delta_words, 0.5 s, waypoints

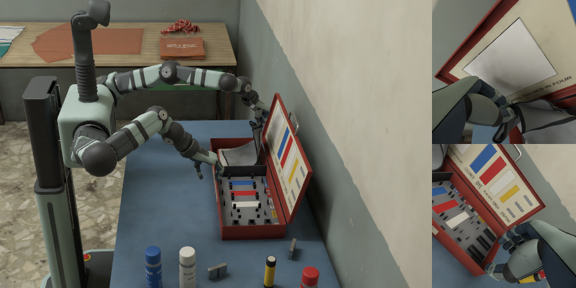R 3 922 1333, 9 100 2, 99 -9 9, 36, tips 13 15 104, 18 63 106, 3 64 105, -11 64 102. L 202 959 1739, -3 100 -4, -86 -5 -51, 0, tips 13 -32 105, 18 -41 105, 2 -39 105, -11 -38 102. Base. Camera 1132, 1 52 86, 100 -3 0

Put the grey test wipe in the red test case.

R right 0 tipaway 0 open 1t500499500i500499499m500500500r500500500 L left 25 down 34 near 15 tipaway 6 cw 14 tipright 13t502474488i498514493m502507496r500500500 B500500500
